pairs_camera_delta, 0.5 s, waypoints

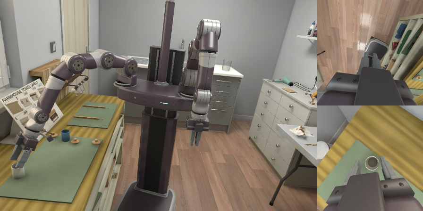R -617 243 986, -42 90 -4, -74 -32 60, 60. L 162 169 1034, -10 93 37, -100 -8 -5, 13. Base. Camera 739, 10 -93 -37

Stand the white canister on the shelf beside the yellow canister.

R: position x=-6 y=+34 z=+15 rotation rx=+0.0 ry=+0.5 rz=+0.1 | L: position x=+0 y=+0 z=+0 rotation rx=-0.1 ry=+0.0 rz=+0.0 | base forward=+0 left=+0 turn_left=+0.0
